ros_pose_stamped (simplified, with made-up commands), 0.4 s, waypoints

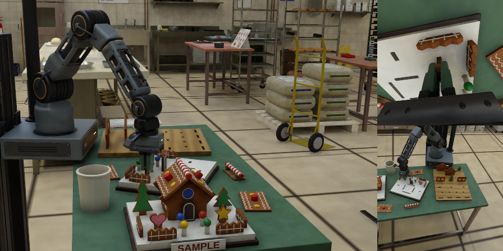R 425 -291 68, 0 -1 -100, -96 27 0, 7. Base. Camera 551 -1713 559, 0 97 -25, 100 0 1
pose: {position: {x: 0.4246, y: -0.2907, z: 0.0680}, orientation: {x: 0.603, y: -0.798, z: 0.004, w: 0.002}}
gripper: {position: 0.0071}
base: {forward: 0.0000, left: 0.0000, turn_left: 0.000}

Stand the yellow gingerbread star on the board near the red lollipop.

pose: {position: {x: 0.4246, y: -0.2907, z: 0.0620}, orientation: {x: 0.603, y: -0.798, z: 0.004, w: 0.002}}
gripper: {position: 0.0191}
base: {forward: 0.0008, left: 0.0000, turn_left: -0.001}
